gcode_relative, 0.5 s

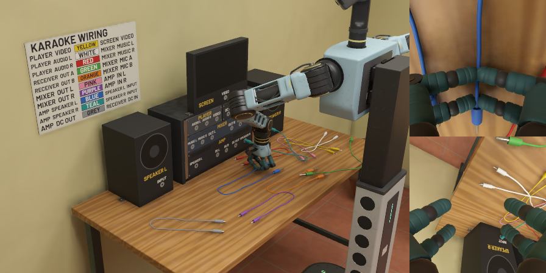R 290 -486 190, 27 15 -95, -50 87 0, 58, tips 19 -37 119, 19 37 119, -19 37 119, -19 -36 120. L 376 94 -1, 1 1 -100, 99 -15 0, 0, tips 19 5 107, 19 -6 107, -19 -9 106, -19 8 106. Base. Camera -690 1648 1015, 61 -68 -41, -75 -66 -1

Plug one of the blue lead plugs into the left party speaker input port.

T1 G91 G1 X0.0 Y0.0 Z0.0 A0.0 B0.0 C0.0 S57.3
T2 G91 G1 X9.4 Y98.4 Z52.9 A-0.6 B-0.1 C19.4 S0.0
T2 M100 (thumb) 0.0 0.9 1.5
T2 M100 (index) 0.0 -2.4 2.6
T2 M100 (middle) 0.0 -2.0 2.2
T2 M100 (ring) 0.0 2.0 2.2
